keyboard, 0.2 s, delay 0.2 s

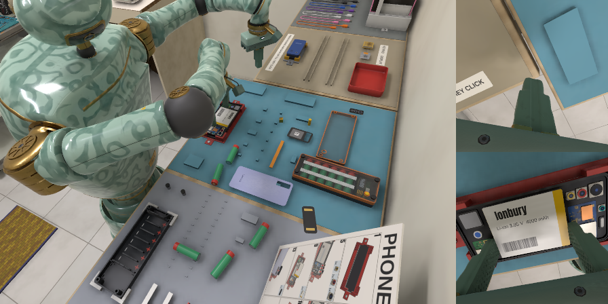R -79 583 643, -4 100 1, -45 -1 -89, 79. L 63 539 844, 0 100 1, -91 1 -41, 0. Base. Camera 610, -7 77 63, 100 9 0

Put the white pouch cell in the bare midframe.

R> z15
